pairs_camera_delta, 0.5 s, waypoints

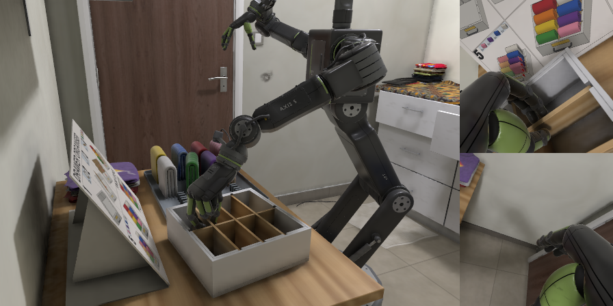R 38 -426 1444, 0 95 32, -100 2 -7, 96, tips 15 -12 123, 21 106 124, 4 106 125, -13 107 122, -28 104 102. L -52 156 820, 6 96 28, 87 -19 46, 13, tips 15 -33 124, 24 -61 125, 7 -61 125, -11 -42 57, -22 -41 51. Base. Camera 488, 0 -95 -32

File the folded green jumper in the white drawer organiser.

R: position x=+0 y=+0 z=+0 rotation rx=-0.1 ry=+0.0 rz=+0.1 | L: position x=+0 y=-1 z=+0 grip=+32 thumb thumb_x=+0 thumb_y=+16 thumb_z=+0 index index_x=+0 index_y=-16 index_z=+0 middle middle_x=-1 middle_y=-16 middle_z=+0 ring ring_x=+0 ring_y=+2 ring_z=+6 little little_x=+1 little_y=+3 little_z=+7 | base forward=+0 left=+0 turn_left=+0.0
